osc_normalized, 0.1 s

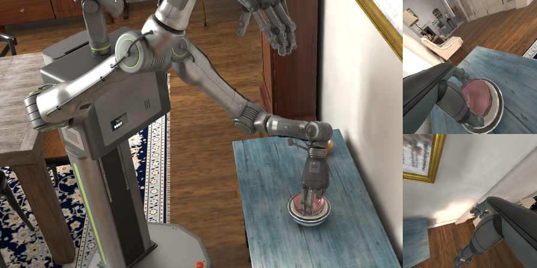R 714 17 1560, -1 0 -100, 100 0 -1, 114, tips 18 -13 147, 25 124 148, 5 125 149, -15 125 145, -33 123 122. L 625 339 764, 0 -1 -100, -46 89 -1, 98, tips 18 1 149, 28 -116 150, 7 -112 149, -12 -51 67, -27 -50 60. Camera 1372 -829 2088, -59 55 -59, 74 67 -11

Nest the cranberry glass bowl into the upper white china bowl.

[0.000, 0.000, 0.000, 0.000, 0.000, 0.000, -1.00, 0.000, 0.000, 0.000, 0.000, 0.000, 0.000, 0.000, 0.000, 0.000, 0.000, 0.000, 0.000, 0.000, 0.000, 0.000, -0.003, -0.002, -0.013, 0.000, 0.000, 0.000, -0.45, 0.000, 0.000, 0.000, 0.000, 0.000, 0.000, 0.000, 0.000, 0.000, 0.000, 0.000, 0.000, 0.000, 0.000, 0.000]
